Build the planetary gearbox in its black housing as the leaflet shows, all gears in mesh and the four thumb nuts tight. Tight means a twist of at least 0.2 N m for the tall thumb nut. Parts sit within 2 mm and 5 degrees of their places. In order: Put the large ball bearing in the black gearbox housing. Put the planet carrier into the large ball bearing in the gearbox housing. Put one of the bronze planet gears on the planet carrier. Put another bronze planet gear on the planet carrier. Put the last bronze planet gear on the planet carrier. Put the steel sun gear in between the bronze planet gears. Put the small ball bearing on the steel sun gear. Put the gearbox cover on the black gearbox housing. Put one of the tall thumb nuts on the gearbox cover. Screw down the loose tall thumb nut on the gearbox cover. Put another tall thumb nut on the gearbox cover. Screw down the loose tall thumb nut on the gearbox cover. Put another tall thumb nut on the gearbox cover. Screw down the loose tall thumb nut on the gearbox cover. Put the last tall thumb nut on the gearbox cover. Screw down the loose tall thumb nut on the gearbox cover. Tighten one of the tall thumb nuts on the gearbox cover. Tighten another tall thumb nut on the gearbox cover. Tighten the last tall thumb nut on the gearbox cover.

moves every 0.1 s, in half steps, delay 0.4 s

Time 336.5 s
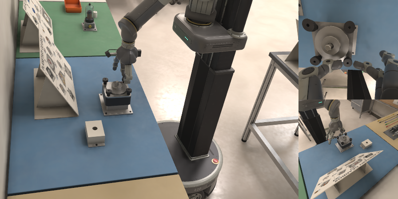C536 R496729600500600500460500592030t500472658i530606670m500526660r470605671e552582578

R500500500500452500500e487492516
hold
Ri500501499
Rr500502498
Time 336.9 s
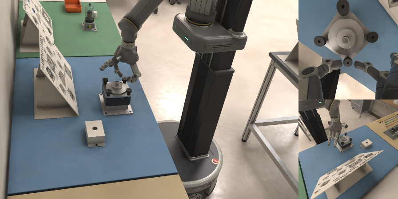C536 R495729600499600500412499548031t500472658i530622659m500526661r470622660e546576586

Rt500504500m500495500r500502498
R500500500500504500500t500505500
R500500500500506500500m500494500
R500498500500506500500t500504500m500494500
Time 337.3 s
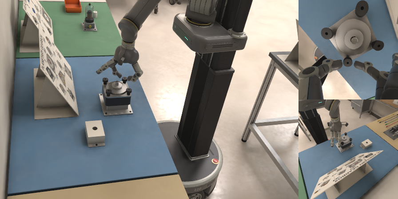C536 R496729600499600500407499536030t500472658i530624657m500526661r470623659e546576586

R500498500500506500500t500498500m500494500
R500500500500508500500m500494500
R500502500500512500500t500502498i500500501m500495497r500502498
R502502500500524498500i500497503r500500499
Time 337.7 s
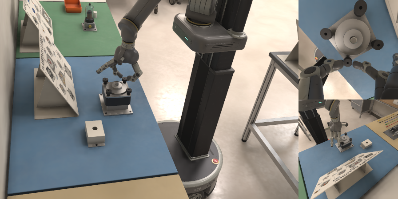C536 R495729600499600500408499538022t500476658i530624657m500521661r470622659e546576586

R502500500500538498500t500505499i500495504m500495497r500499500
R502500500500546500500t500505499i500494505m500493497r500499500
R502500500500548502500t500505498i500494505r500501499
R502502500500546500500i500495504m500491496r500502498
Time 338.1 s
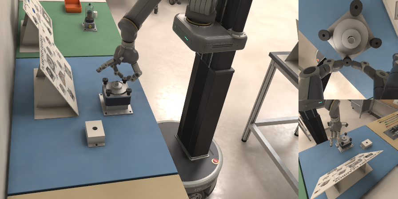C536 R495729600499600500410499544019t500475658i530624657m500517661r470622659e547577585

R502502500500546500500t500506497i500495504r500503498
R502502500500546500500i500496503m500489495
R502500500498546500500e516518480
R500500500500546500500t500507496i500497502m500488494r500501499
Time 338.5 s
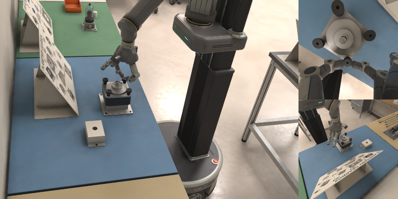C536 R495729600500600500432500574019t500476658i530618663m500518661r470616665e550580581

R500500498500544500500
R500502498500530500500t500508496i500497502m500487493
R502502500500516500500
Rt500509495i500497502m500485492r500502499
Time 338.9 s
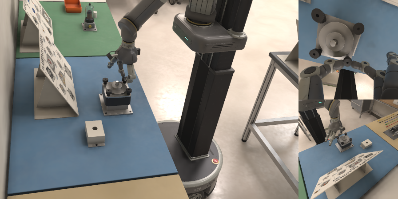C536 R496729601500600500458500591018t500476658i530614666m500518660r470617664e553582578

hold
Rt500510495i500496502m500483492r500501499
hold
R502502500500502500500t500511494i500497502m500482490r500498502
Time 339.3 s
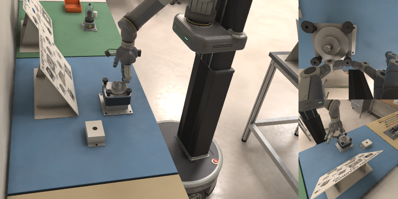C536 R495729600500600500480500598019t500476658i530611668m500518661r470613666e555585575

R502502500500514500500i500498501m500481490r500496503
R502502500500524500500
R500502500500520500500t500512493i500497502m500480489r500499501
R500502500500510500500
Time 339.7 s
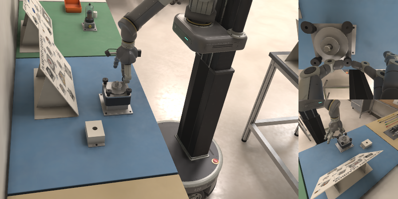C536 R496729600500600500481500598019t500476658i530607670m500518661r470614666e555585575

R500502498500504500500t500513493i500497502m500479488r500503498
hold
Rt500514492i500497501m500478487r500499500
hold
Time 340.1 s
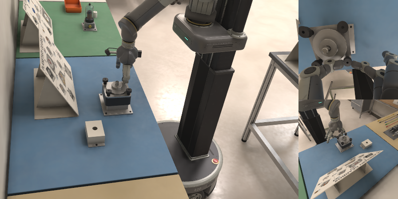C536 R496729601500600500493500600018t500476658i530605671m500518661r470609670e556586574

R500502500500502500500t500515491i500497501m500476486r500499501
R500502500500510500500i500497501r500494504
R500502500500516500500t500516491i500497502m500475485r500493504
R500502498500518500500i500497502r500496502
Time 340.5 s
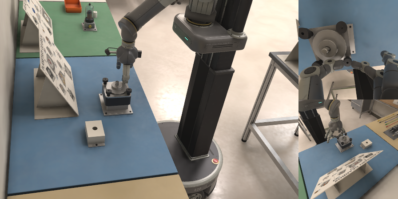C536 R496729601500600500495500600018t500476658i530601673m500518661r470611668e556586574

R500500498500516500500t500517490m500474484r500497502
R500500498500510500500i500497501r500495502
R500502500500508500500
Rr500497501
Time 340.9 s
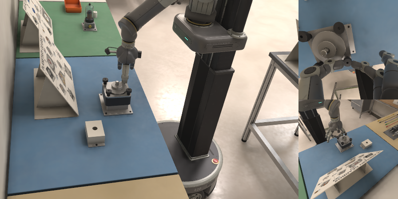C536 R496729601500600500505500600018t500477658i530598675m500518661r470604672e557587573

Rr500496502
Rr500495502
hold
Rt500513493m500480489r500498501
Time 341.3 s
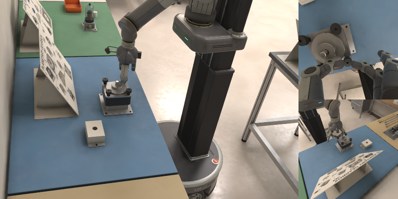C536 R496729601500600500510500599018t500477659i530595676m500518661r470599674e557587573

Rt500504498m500493497r500502499
Rt500499500m500501500r500504499
Rt500498500m500502500r500503499
Rt500496500m500504500
Rt500495500m500505500
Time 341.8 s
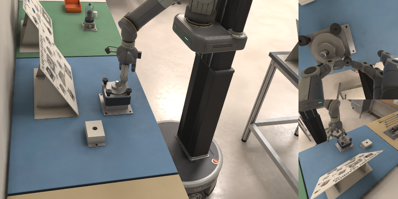C536 R496729601500600500510500599018t500477659i530595676m500518661r470595676e557587573

R500500500i500514493m500508500r500513493
Ri500517491m500505500r500516490
Rt500499500i500521488r500519487
Ri500517488r500511491
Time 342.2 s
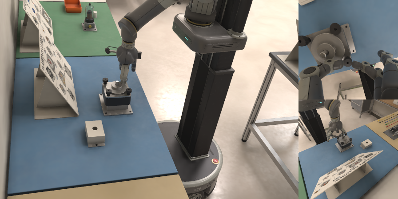C536 R496729600500600500511500599022t500475658i530595676m500520661r470599675e557588572

Ri500513490r500511491
Rt500501500i500508493
hold
Rr500507494
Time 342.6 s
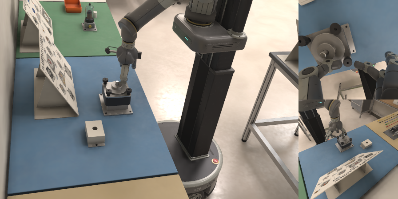C536 R496729600500600500511500599031t500472658i530614666m500526661r470613667e557588572

Ri500501499r500505496
R500496500r500505496
R500476500r500503497
R500454500500496502500
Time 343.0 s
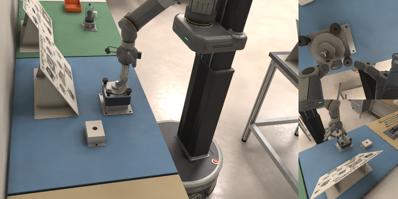C536 R496729600500600500511500599030t500472658i530624658m500526661r470619662e557588572

R497450491500478512500r500502498
R493460484500458522500r500504496
R491480482500454524500r500504496
R490494486498458522500e500460536
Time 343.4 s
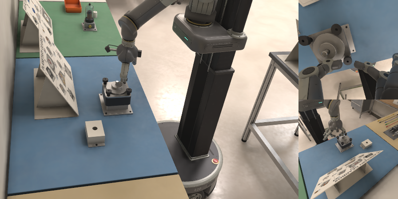C536 R496725600500600500510500599030t500472658i530624657m500526661r470623659e558586573

R490500486499460520500r500504496e485464538
R490502486499460518500e485474530
R493502484499458516500e492490513
R491502482499456516500e511512486
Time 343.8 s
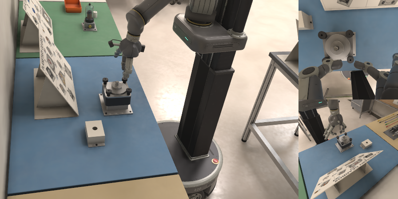C536 R494719597485599497481500598030t500472658i530624657m500526661r470622659e566576580

R489504482501456516500e528534458
R488504476504448515500e527542452
R481502466507434516500e512536464
R478502466510428514500e490516486
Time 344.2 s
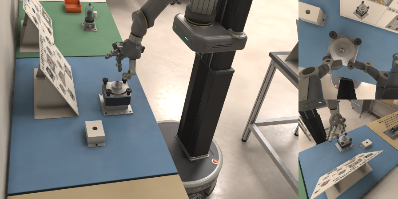C536 R491719593473596488448496585030t500472658i530624657m500526661r470622660e564572584

R479500468512432510500e480506501
R479498468513434504500e477502502
R481498466516434501500
R481498468519434497500
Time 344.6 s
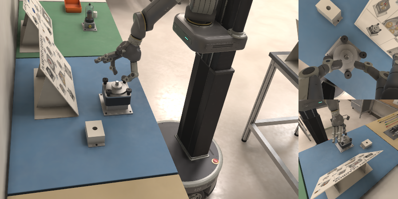C536 R488720587470593481419486557030t500472658i530624657m500526661r470622660e567578577

R479496470522432492500
R479498470524432488500e473522489
R479502470529432485500e480538476
R482514473529442487500e481546470
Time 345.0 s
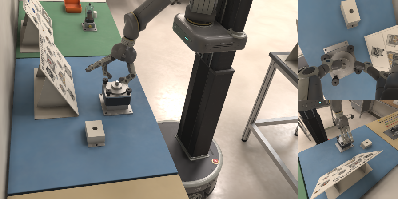C536 R484719580478595478402479508030t500472658i530624657m500526661r470622660e562579577

R485530481524456490500e481550470
R492540488515472495500e484546475
R497542495506488499500e487534483
R502530500e491518492
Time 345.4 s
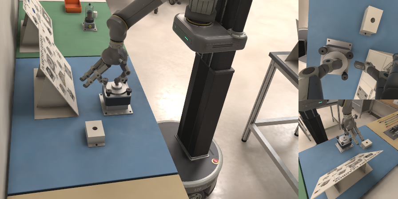C536 R480720573496599491411492455030t500472658i530624657m500526661r470622660e557583575

R502512502e496506497
Re498500500
R500500500
hold
